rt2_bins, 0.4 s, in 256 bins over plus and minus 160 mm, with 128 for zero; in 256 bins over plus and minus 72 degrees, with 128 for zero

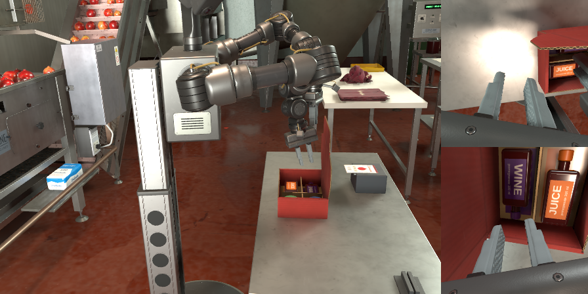R 444 5 133, 23 -2 -97, -97 -11 -22, 27. L 498 146 241, 1 -10 -99, -46 -88 9, 26. Base. Camera 148 -1401 705, -1 94 -34, 100 0 -4

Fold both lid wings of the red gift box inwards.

0 121 85 166 119 132 187 192 136 114 132 126 123 84 195 128 128 128
